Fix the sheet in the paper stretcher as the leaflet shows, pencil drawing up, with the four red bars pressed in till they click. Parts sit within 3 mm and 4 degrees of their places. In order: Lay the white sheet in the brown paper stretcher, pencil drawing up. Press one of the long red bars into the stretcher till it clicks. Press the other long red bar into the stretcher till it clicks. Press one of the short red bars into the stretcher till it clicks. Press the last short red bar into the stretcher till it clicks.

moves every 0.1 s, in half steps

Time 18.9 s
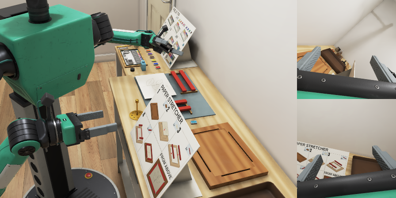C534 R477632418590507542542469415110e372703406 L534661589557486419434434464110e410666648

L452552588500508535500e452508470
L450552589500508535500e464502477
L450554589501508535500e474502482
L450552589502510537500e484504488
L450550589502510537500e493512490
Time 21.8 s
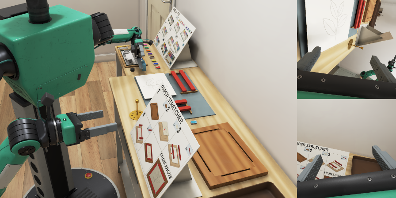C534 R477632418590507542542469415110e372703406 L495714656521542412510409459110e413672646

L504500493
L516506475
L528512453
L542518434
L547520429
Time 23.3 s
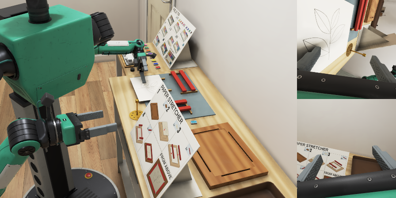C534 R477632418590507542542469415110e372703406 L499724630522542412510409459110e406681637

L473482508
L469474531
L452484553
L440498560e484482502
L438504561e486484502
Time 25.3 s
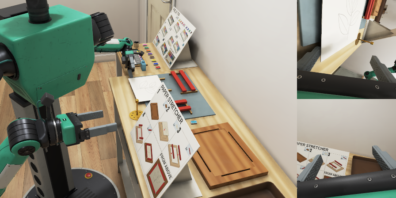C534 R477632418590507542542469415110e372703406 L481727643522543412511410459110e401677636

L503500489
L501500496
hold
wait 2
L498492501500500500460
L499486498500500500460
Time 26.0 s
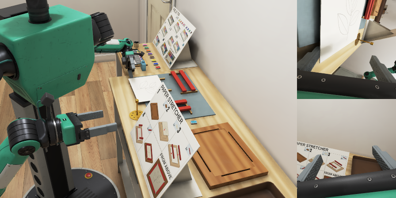C534 R477632418590507542542469415110e372703406 L482727642522542412511409459098e400677636

L499476498500500500460
L499468496500500500460
L499460496500500500460
L500456494499500498460
L500454494499500498474e489488499
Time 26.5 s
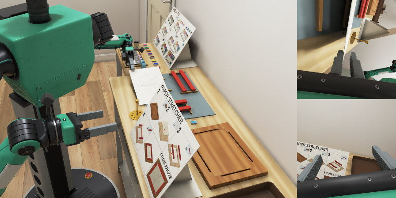C534 R477632418590507542542469415110e372703406 L482719641522543412511410459005e397673636

L501458496e491490498
L499474498
hold
L498498501
hold
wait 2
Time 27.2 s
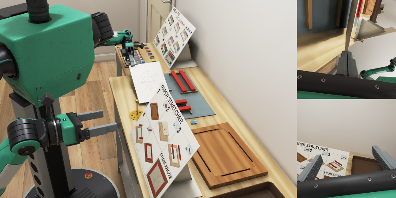C534 R477632418590507542542469415110e372703407 L482713641522543412510409459000e396672636

L499466498e496496499
L505436495500498500500e492504492
L522424473501492502500e489512484
L541432447501488502500e496538470
L561454427502482501500e502552462
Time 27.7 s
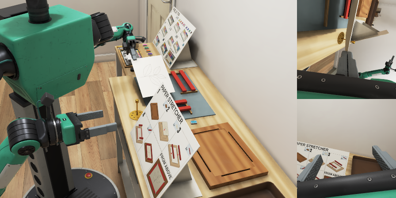C534 R477632418590507542542469415110e372703406 L487700635526544414513410458000e394675633

L570478416502478499500e515574450
L575492412500478500500e518570453
L575494412500478500500e519554464
L575494412502480499500e518538476
L571494412502482499500e522534481
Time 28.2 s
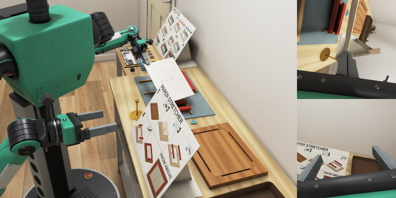C534 R477632418590507542542469415110e372703406 L506697613541546421522411459000e398689623

L568494410502484501500e528534488
L568494408502486501500
L567492406502490499500
L565494405500492500500
L560494404501494502500
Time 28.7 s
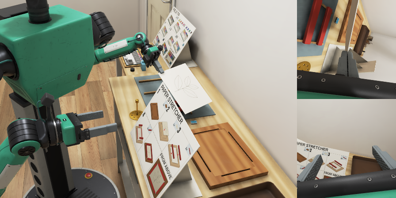C534 R477632418590507542542469415110e372703406 L523696588549549427528413460000e408698622

L558494403502496501500e574534506
L558494403502500501500e585524520
L557494401502502501500e594518524
L553494400502506501500
L550494397502508501500
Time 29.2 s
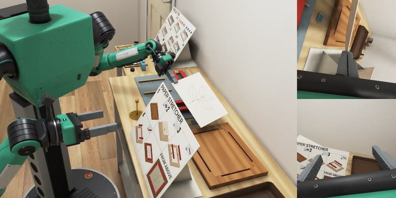C534 R477632418590507542542469415110e372703406 L538694562548551429530414458000e430704626

L548494395504510501500
L545496394504514501500
L543496394503518503500
L543496393503520503500
L540496391504522501500
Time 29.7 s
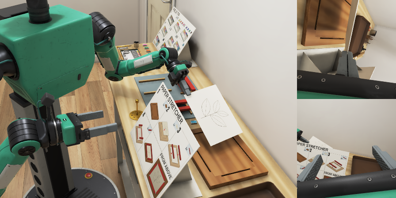C534 R477632418590507542542469415110e372703406 L550693534537554425526416452000e462709621

L536496392504524501500
L535496395504524501500
L532502406504520501500
L522518436502514501500
L510532468
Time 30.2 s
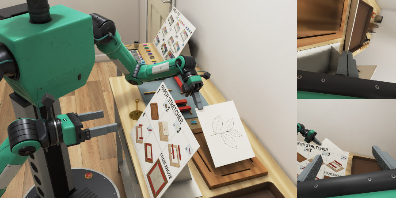C534 R478632418590507542542469415110e372703406 L558694509523557421517418446000e488708611

L502526491500504500500
hold
L498502501
hold
hold
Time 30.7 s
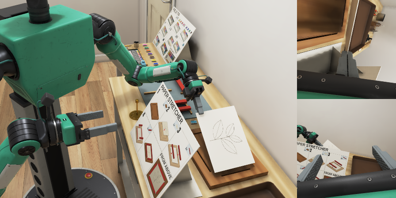C534 R477632418590507542542469415110e372703406 L559697508522557421516418445000e488708610

hold
hold
L496498501
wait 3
L501516512502500501500
L505532519505500503500
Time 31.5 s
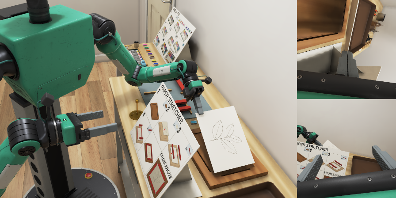C534 R477632418590507542542469415110e372703406 L559699509522558421517418445000e487708610

L505536517
L501530510
L501516504
L503506503
L505502505
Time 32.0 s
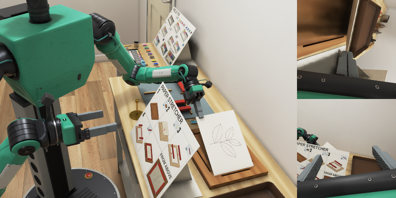C534 R477632418590507542542469415110e372703406 L560705511521559422517419444000e485709612

L505500505
L500498500
L495498497502498499500
hold
hold
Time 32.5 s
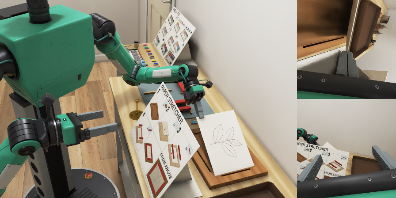C534 R477632418590507542542469415110e372703406 L560705511522559422518419444000e485709611

hold
L498498499500500500540
L498498499500500500540
L498498501500500500536
hold
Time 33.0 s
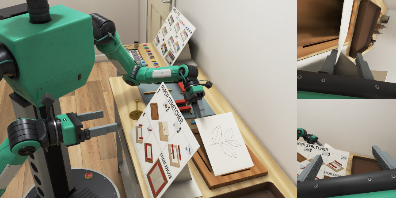C534 R477632418590507542542469415110e372703406 L560705511521559422518419444042e485709611

L498500501502500501500
L498512501511500501500
L499528502519498503500
L495554512527498507500
L491578521531498508500
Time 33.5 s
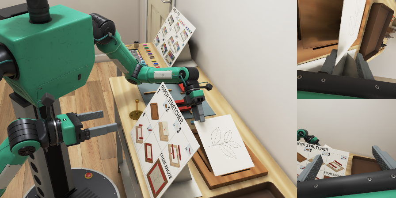C534 R477632418590507542542469415110e372703406 L560714513520571432521429433042e488707612

L491592525532500510500
L491588521527500509500
L494570514521500507500
L494550510516500504500
L495526512
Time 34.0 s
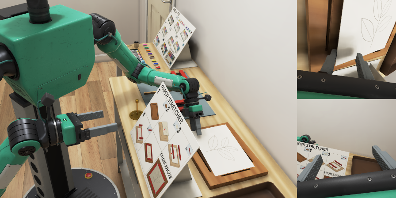C534 R477632418590507542542469415110e372703406 L558732517516584447524445420042e489706613

L494506514504500501500
L492498517
L492496517e490500507
L493498512
hold
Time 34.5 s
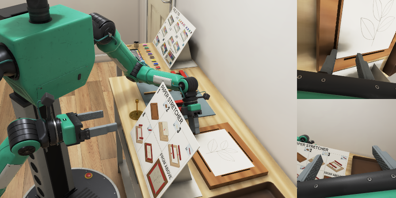C534 R477632418590507542542469415110e372703406 L557733521515584448525446419042e487705615

hold
hold
L498468501499504498500
L496436507500508494500
L486422531503516489500
L474434557504524484500
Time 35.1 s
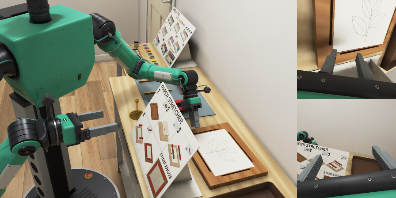C534 R477632418590507542542469415110e372703407 L557723523516584448518446418042e489702619

L466460580505530480500
L460484594504532478500
L462498600506532478500e420464570
L466500601506532478500e417468561
L472502599506532478500e421468551
